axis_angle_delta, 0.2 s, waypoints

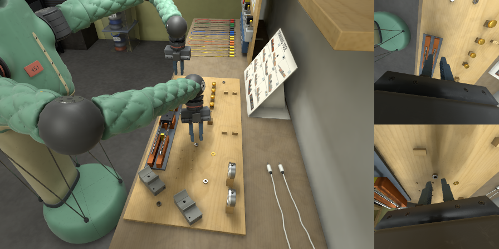R 786 -89 52, 11 -40 -91, 96 27 0, 24. L 664 225 164, 0 0 -100, 100 1 0, 18. Base. Camera 866 -743 720, -13 73 -67, 99 15 -3

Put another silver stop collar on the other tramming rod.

right position: -0.2 -0.2 -2.2
left position: 0.0 0.0 0.0; rotation: 0.70 -0.70 0.11 0.3
base: 0.0 0.0 0.0
